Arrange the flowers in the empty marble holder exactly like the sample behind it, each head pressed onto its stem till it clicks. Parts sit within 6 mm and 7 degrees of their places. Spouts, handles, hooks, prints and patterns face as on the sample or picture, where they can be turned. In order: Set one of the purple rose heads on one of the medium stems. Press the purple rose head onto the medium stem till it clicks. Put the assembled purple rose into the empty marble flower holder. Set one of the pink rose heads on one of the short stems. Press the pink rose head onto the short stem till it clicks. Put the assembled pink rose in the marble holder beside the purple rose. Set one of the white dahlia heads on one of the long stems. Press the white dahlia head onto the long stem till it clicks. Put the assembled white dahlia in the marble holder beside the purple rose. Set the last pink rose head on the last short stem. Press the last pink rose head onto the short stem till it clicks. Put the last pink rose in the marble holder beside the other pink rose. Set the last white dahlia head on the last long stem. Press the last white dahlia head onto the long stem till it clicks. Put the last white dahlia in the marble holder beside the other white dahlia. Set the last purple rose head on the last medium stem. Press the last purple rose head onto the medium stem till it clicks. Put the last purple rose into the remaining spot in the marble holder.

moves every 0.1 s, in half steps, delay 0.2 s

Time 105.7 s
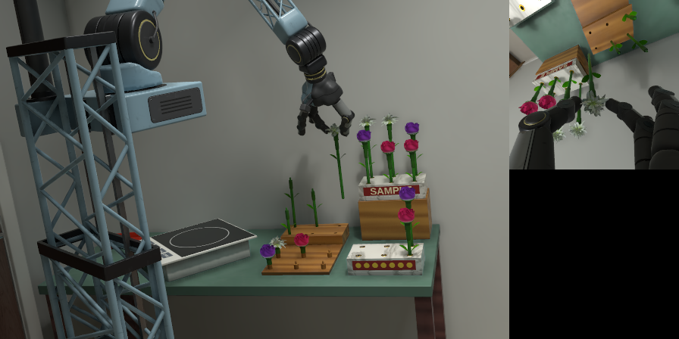C512 R553580720524589538428490569040t500467676i530601674m500530678r470601674e471426716

R510490469500540500500
R512492470500540500500e486490499
R512494470500538500500e487492499
R511496472498538499500e491492496
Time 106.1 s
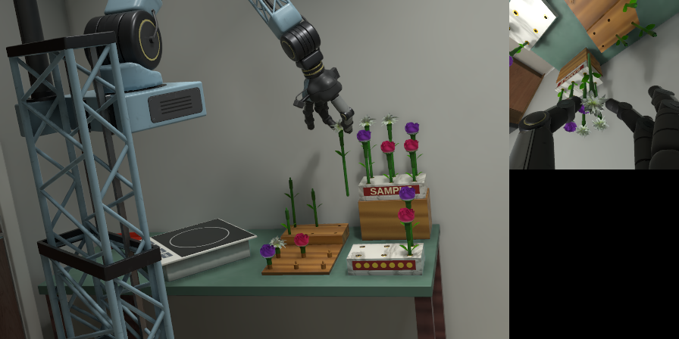C512 R556577713534589530451490586040t500467676i530600674m500530678r470601674e469422713

R511496472498540499500e493492495
R511496472500540500500e496490494
R511498472500538500500
R512498475500538500500
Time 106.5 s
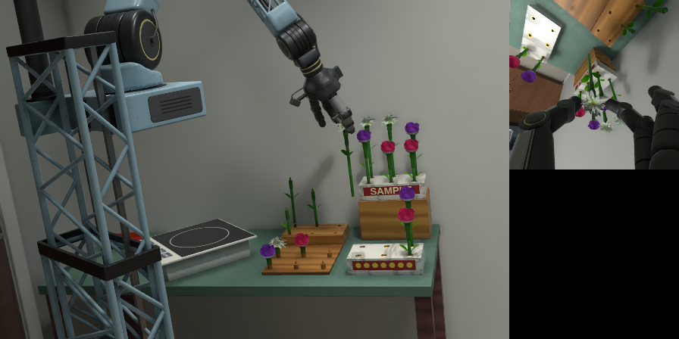C512 R559576706541589519477490597040t500467676i530600674m500530678r470601674e467420712

R512496475500538500500
R510496474500538500500
R509496476500538500500
R511496477498540499500
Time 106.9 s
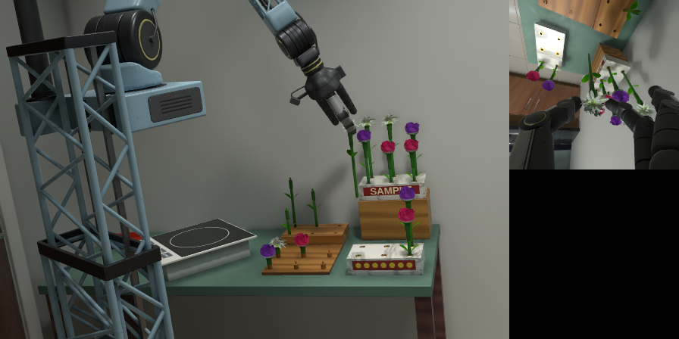C512 R561576701544589508505489599040t500467676i530600674m500530678r470601674e468418710

R511498477500540500500
R512498475500538500500
R511496477500538500500
R511496477500538500500
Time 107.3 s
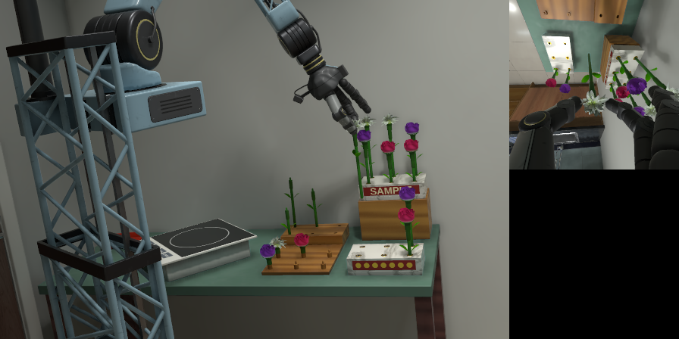C512 R563575695545589495533489594040t500467676i530600674m500530678r470601674e473414704

R511498477500538500500
R511500477499538502500
R511500477499538502500
R512500475500540500500
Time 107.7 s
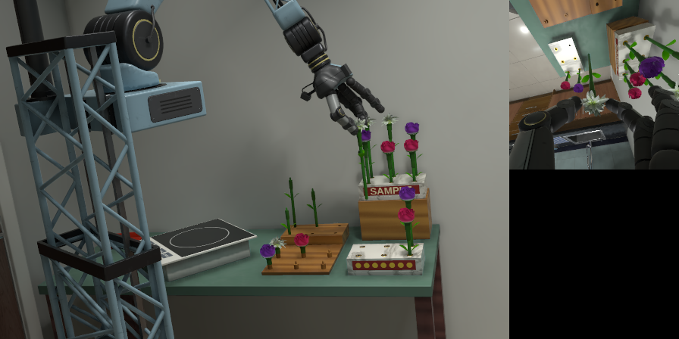C512 R565574690542589483558488581040t500467676i530600674m500530678r470601674e479413698

R512500475500540500500
R511502477500538500500e530508484
R514504475500538500500
R514506475500538500500
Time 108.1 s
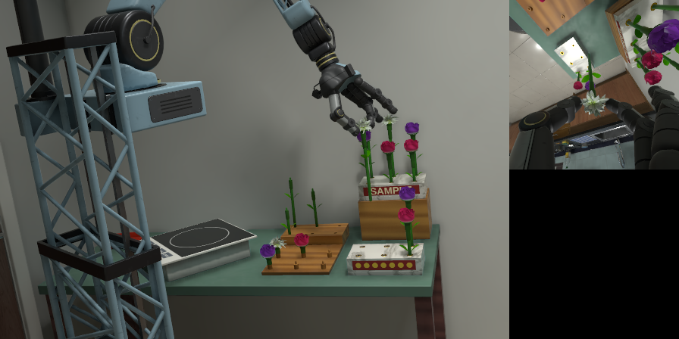C512 R568575684535589472578489561040t500467676i530600674m500530678r470601674e485414695

R513508477500538500500
R511510477500538500500
R511512477500538500500
R512512475500540500500
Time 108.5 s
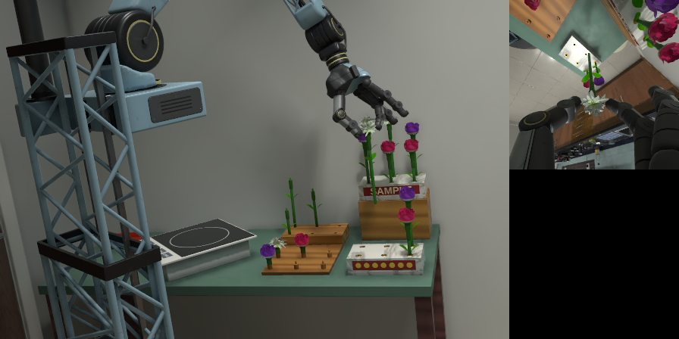C512 R570576679526589463592489537040t500467676i530600674m500530678r470601674e492417693

R511516477502540501500
R511520478502538501500
R512522479500538500500
R510524480500538500500
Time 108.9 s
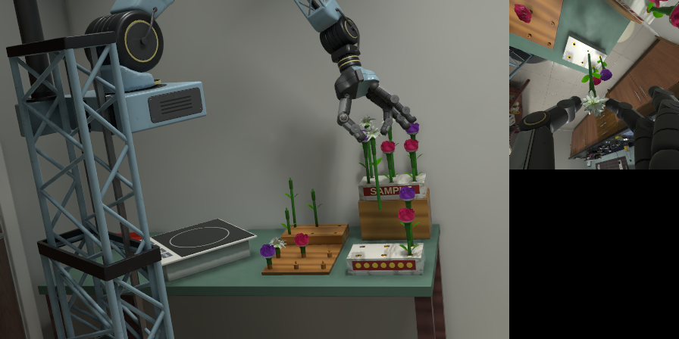C512 R572579674514590458599489509040t500467676i530600674m500530678r470601674e498421692

R508526484500538500500
R508528486500538500500
R508530486500538500500
R506532490500538500500
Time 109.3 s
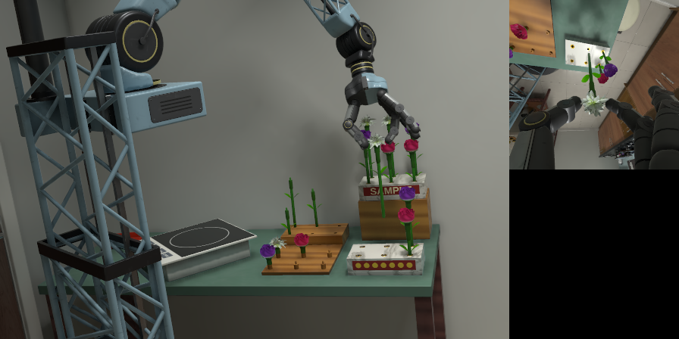C512 R574584670502590456598489481040t500467676i530600674m500530678r470601674e506428692

R505534491502538501500
R505536493502538501500
R502540494500538500500
R501538496500536500500
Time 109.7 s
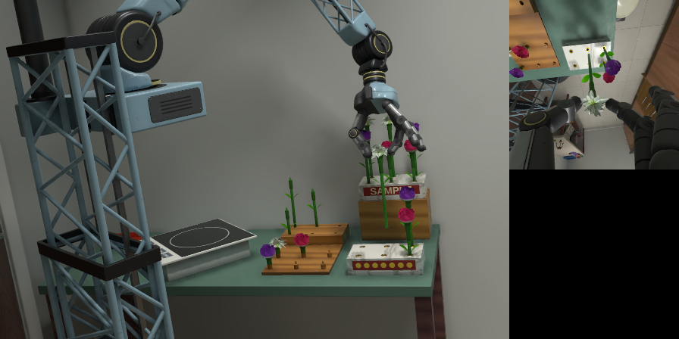C512 R575590668490590457589489455040t500467676i530600674m500530678r470601674e513436692

R501530498502522501500
R501518498502510501500
R500508500501502498500
hold
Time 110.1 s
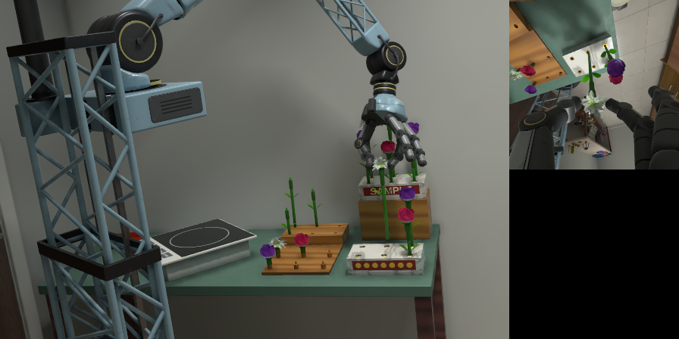C512 R575598667479590461576489435040t500467676i530600674m500530678r470601674e520444691

hold
hold
R501500498
hold
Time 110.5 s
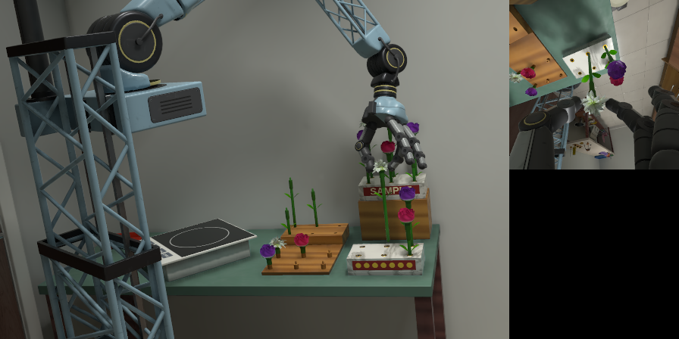C512 R575599668480590461575489435040t500467676i530600674m500530678r470601674e520445691

hold
R494500498500502500500
R491502495
R493504495500502500500
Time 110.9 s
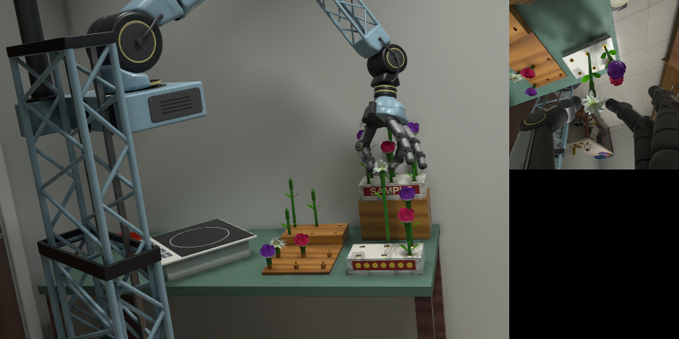C512 R575599667480590462575489435040t500467676i530600674m500530678r470601674e520445691

R496504499
R500508500
R500512500
R500516500
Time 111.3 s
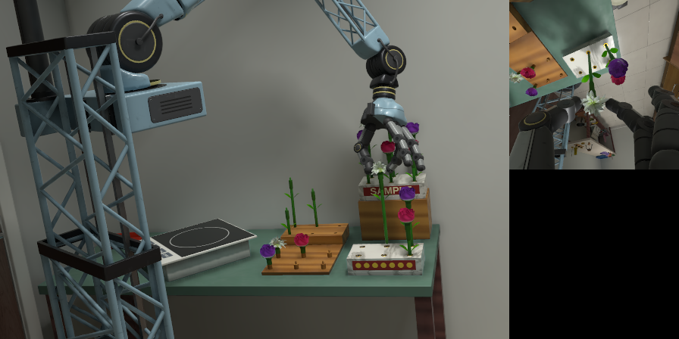C512 R574600667479590462574489434040t500467676i530600674m500530678r470601674e520445691

R500516500
R500512500
R500506500
R500502500
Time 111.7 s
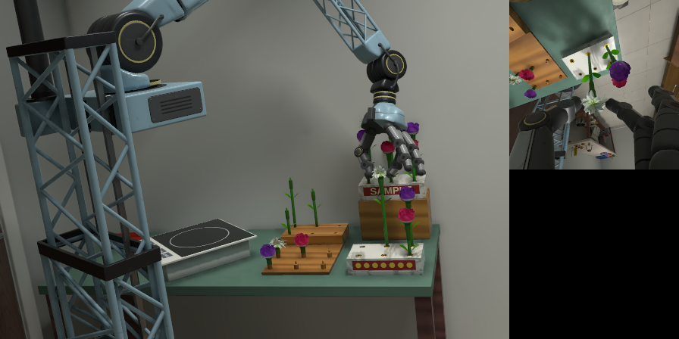C512 R574603667479590462574489434040t500467676i530600674m500530678r470601674e521447691

hold
hold
R500508500
R500516500
R500524500
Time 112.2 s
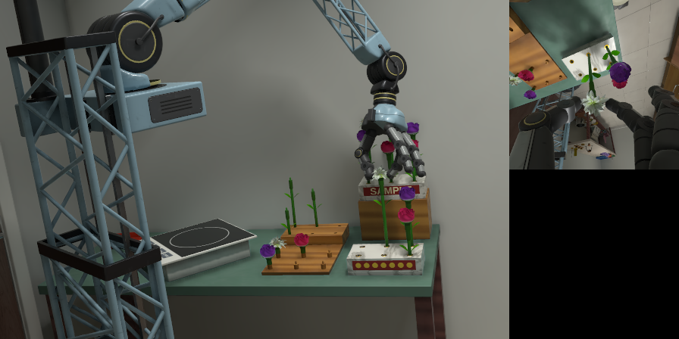C512 R574604667479590462574489434040t500467676i530600674m500530678r470601674e522448691

R500526500
R498524499
R500518500e511512494
R500512500e509508493
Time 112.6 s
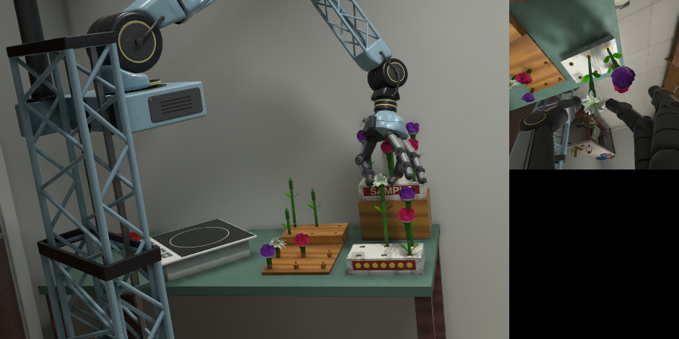C512 R574609667479590462574489434040t500467676i530600674m500530678r470601674e523451692

R500508500e505506498
Re502504501
hold
hold
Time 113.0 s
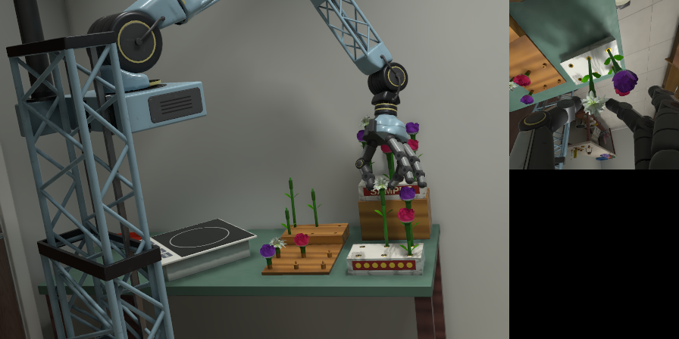C512 R574611667479590462574489434040t500467676i530600674m500530678r470601674e524453691

hold
Rt500503499m500496499
Rt500499500m500499500
Rm500501500
Rt500499500
Rt500499500m500501500
Rt500498500m500501500
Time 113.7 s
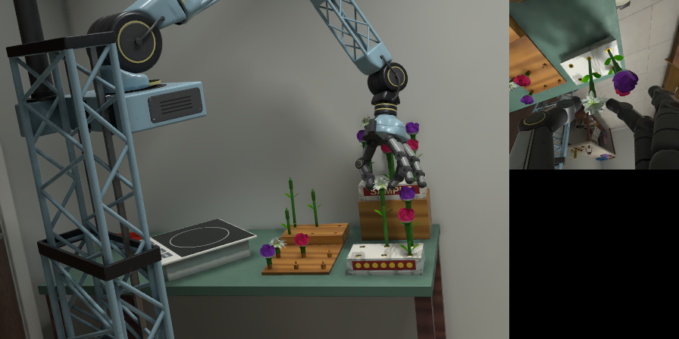C512 R574611667479590462574489434042t500466676i530600674m500531678r470601674e524453692

Rt500495500i500502499m500505500r500502499
Rt500495500i500513493m500505500r500512492
Rt500497500i500516490m500503500r500516490
Ri500516489r500516489
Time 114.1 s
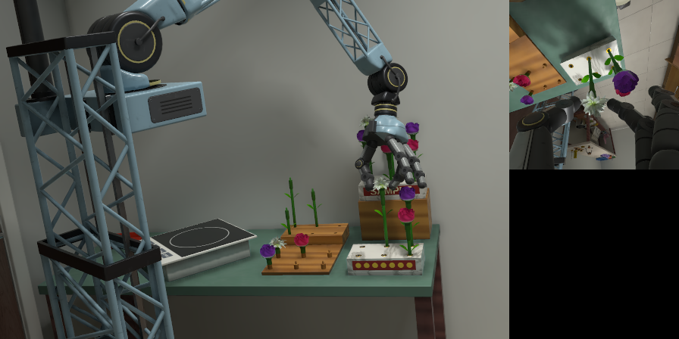C512 R574611667479590462574489434048t500463676i530601673m500535678r470601674e524453692

Ri500511491r500514490
Ri500511490r500509493
R500492500r500506495
R500480500i500508493
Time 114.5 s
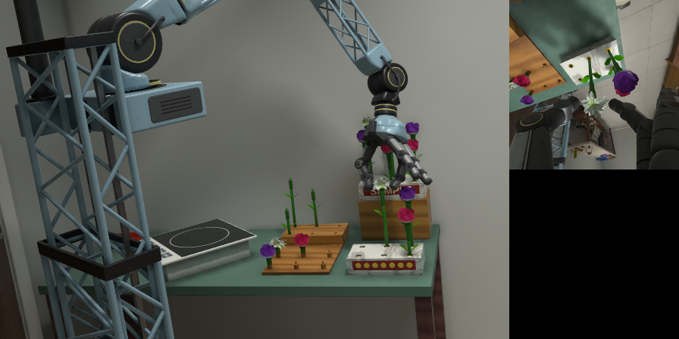C512 R574611667479590462574489434052t500461676i530617664m500537678r470620661e524453692

R500464500i500505496r500501499
R500448500i500505496r500502498
R496442500500492500500t500497500m500503500
R488452504502476501500t500496500m500504500
